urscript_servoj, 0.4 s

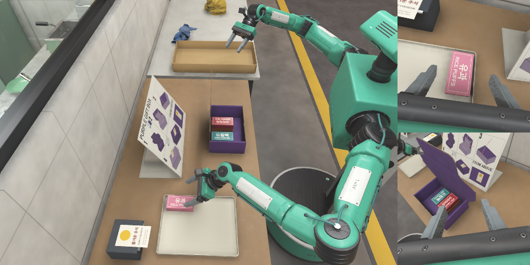R joints 84 62 -61 103 -68 62 -22, 627 -237 1126, 38 72 -58, 88 -47 0, 60. L joints 96 71 -110 108 -138 50 71, 666 456 882, 71 15 -69, 21 -98 0, 91. Torso joints 554. Base. Camera 480 960 1801, 18 -66 -73, -97 -25 -1
servoj([1.4623, 1.0814, -1.0696, 1.8012, -1.1925, 1.0776, -0.3829]) # right
rq_move(116) # right
servoj([1.6707, 1.2420, -1.9244, 1.8851, -2.4140, 0.8800, 1.2404]) # left
rq_move(43) # left
set_torso([0.554])
set_base([0.000, 0.000, 0.0000])

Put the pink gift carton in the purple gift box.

servoj([1.6647, 1.2439, -1.9213, 1.8761, -2.4220, 0.8709, 1.2371]) # left
rq_move(36) # left
set_base([0.000, 0.000, 0.0005])
